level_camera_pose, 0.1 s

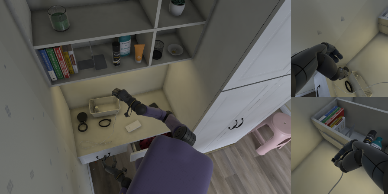R -95 1095 742, -62 57 54, -44 -82 36, 0, tips 18 36 104, 26 50 106, 7 50 106. L -113 1346 409, -12 21 97, 99 0 13, 36, tips 17 -15 106, 26 -66 107, 7 -66 107. Camera 1688, 8 83 55, 100 -9 0
R476774436438557554456418536000t500500500i500500500m500500500 L472837352488521597599500513036t500500500i500500500m500500500

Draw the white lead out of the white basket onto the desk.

R478780441441559555456419539000t501517492i500488493m500495497 Lm500500499
